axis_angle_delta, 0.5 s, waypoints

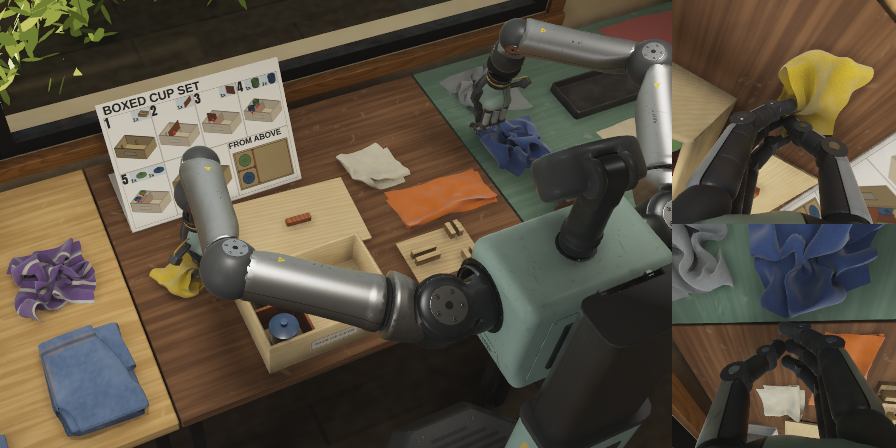R 648 -250 106, 14 0 -99, -99 -1 -14, 0, tips 0 -7 145, 23 3 146, 0 7 148, -23 2 146. L 524 503 64, -2 -2 -100, 86 51 -3, 0, tips 0 8 146, 23 4 144, 0 -9 149, -23 3 145. Base. Camera -522 772 1554, 55 -30 -78, -42 -91 5

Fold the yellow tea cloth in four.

right position: 0.0 0.0 0.0; rotation: 0.87 -0.50 0.05 0.1; thumb: 0.0 0.3 -0.1; index: 0.0 0.0 0.0; middle: 0.0 -0.4 -0.1; ring: 0.0 0.0 0.0
left position: -0.5 1.2 2.2; rotation: 0.27 0.96 -0.01 0.1; gripper: 0.0; thumb: 0.0 -1.0 -0.5; index: 0.0 0.0 0.1; middle: 0.0 1.0 -0.4; ring: 0.0 0.1 0.0
base: 0.0 0.0 0.0
